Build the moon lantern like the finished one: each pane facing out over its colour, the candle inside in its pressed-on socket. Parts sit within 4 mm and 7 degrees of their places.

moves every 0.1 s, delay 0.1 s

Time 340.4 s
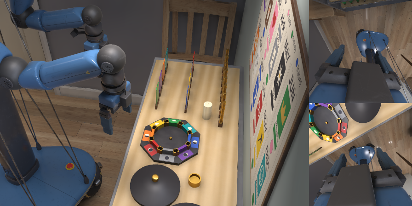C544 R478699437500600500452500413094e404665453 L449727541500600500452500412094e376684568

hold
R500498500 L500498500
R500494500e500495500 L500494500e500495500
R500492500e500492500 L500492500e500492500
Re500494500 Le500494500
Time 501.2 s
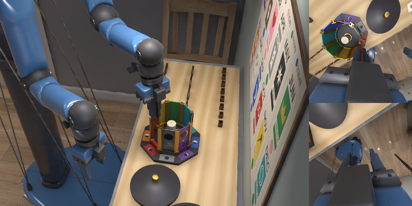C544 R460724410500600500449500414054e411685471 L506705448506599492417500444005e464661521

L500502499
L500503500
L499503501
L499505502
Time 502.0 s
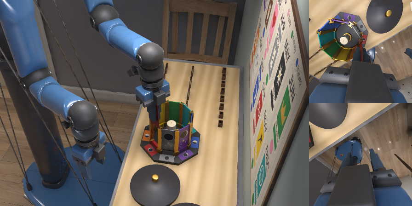C544 R460724410500600500449500414054e411685471 L506708448505600493417500444005e464661521

L500500500
hold
hold
L501513499504500502500
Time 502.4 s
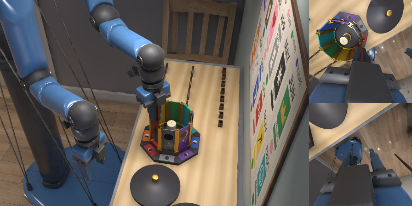C544 R460724410500600500449500414054e411685471 L506709448504600493417500444005e464660521

L501528498507500505500
L501535499505500504500
L501537500
L500534500
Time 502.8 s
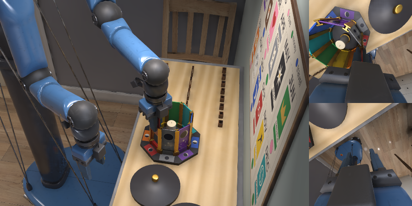C544 R460724410500600500449500414054e411685471 L507721448499600501417500444005e467655517

L500526500
L499517501
L499510501500500500512
L500504499
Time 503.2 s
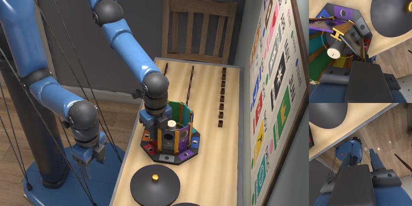C544 R460723410500600500449500414054e411685471 L507732448499600500417500444005e468652515

hold
hold
hold
hold
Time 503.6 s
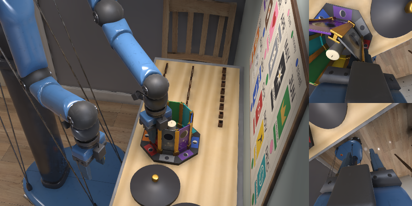C544 R460724410500600500449500414054e411685471 L507732448499600501417500444017e468651514

hold
hold
R517500500500498498492 L500480500
R536501500499495496500 L500460500
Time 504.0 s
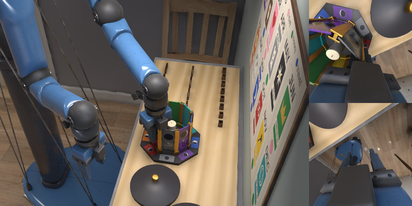C544 R461724410501600500449500414054e411685471 L507731448499600501417500444017e468651514

R548502500498490493500 L501448502
R554502500497486489500 L501445507
R556501499496485487500 L504456523
R555501499495485487500 L507473540
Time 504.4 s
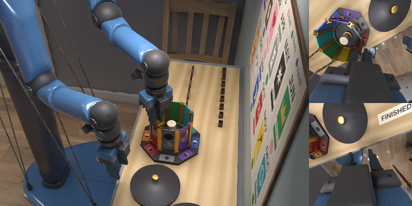C544 R482725410513599498465502407046e417685465 L507709450500600500417500444017e467656518

R552501500495487490500 L512491551
R547503501496490492500 L518503556
R533509501 L524508556
R517514500 L527508554
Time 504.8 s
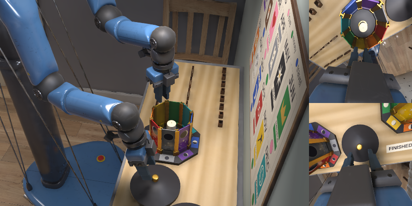C544 R504726410526596495481500402046e424684460 L514706472500600500417500444017e466666531

R506510499 L528508552
L529508552
L530507551
L531507550500500499500
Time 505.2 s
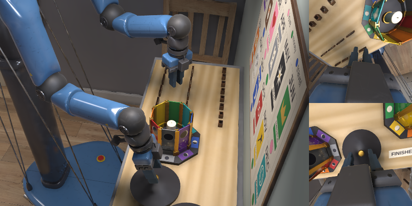C544 R507730410527596495481500402046e426683459 L527710495499600500417499444017e468672544

L533508550
L534508549
L534508548
L532507546
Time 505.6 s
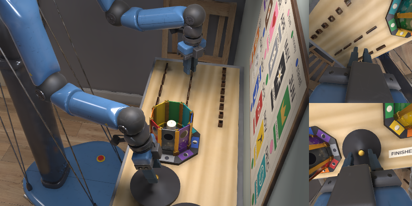C544 R506729410527596495481500402046e426683459 L541713517500600499417499444017e472673553

L527506539
L521504530
L511502517
L503500505
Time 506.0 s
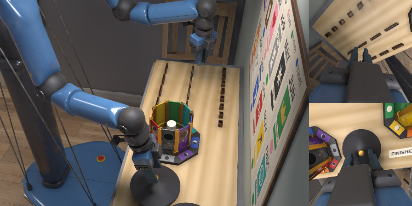C544 R506729410527596495481500402046e426683459 L552716532500600500417499444017e478671559

hold
hold
hold
hold
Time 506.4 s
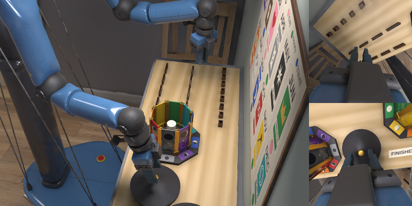C544 R506730410527596495481500402046e426683459 L552716533500600500417500444017e478671559

R501500500
hold
hold
hold
R500510500
